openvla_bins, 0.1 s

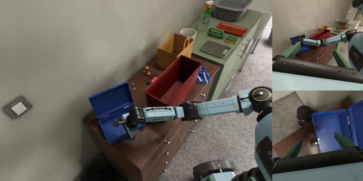R -70 228 973, -35 54 77, -45 -81 37, 110. L 244 235 444, -10 -56 82, 97 11 19, 110. Camera 971, -9 -66 -75

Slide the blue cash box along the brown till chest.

126 136 135 128 127 126 162 128 128 128 128 128 128 255
